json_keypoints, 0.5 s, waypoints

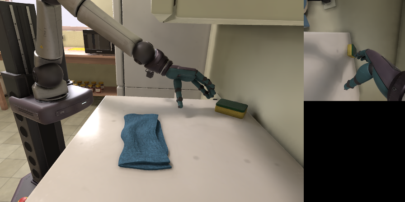R 679 107 899, 60 -32 -73, 63 75 19, 96, tips 15 -11 124, 21 104 125, 4 105 126, -13 105 122, -28 103 103. Camera 814 -469 1135, -42 82 -39, 88 47 3
{"arm": {"points": [607.1, 145.6, 987.3, 642.3, 63.4, 888.4, 715.6, 150.7, 910.1], "thumb": [14.9, -10.6, 123.5], "index": [21.3, 103.9, 124.5], "middle": [3.7, 104.6, 125.8], "ring": [-12.6, 105.2, 122.0], "little": [-28.4, 102.8, 103.2]}}

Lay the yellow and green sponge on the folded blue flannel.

{"arm": {"points": [642.4, 172.0, 983.6, 716.1, 105.8, 894.5, 748.9, 215.0, 916.0], "thumb": [15.0, -10.5, 123.5], "middle": [3.7, 104.8, 125.8], "ring": [-12.6, 105.4, 121.9], "little": [-28.5, 103.0, 103.2]}}
